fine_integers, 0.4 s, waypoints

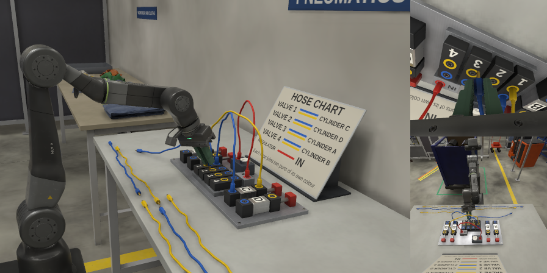R 562 -24 103, 47 3 -88, -44 87 -21, 13. Base. Camera 69 -1106 551, 39 87 -30, 92 -40 2
56183,-2351,10264,-6826,25727,-1289,1344,0,0,0

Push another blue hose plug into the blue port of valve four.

59250,-3939,10561,-3491,24187,-15,0,6,-2,2
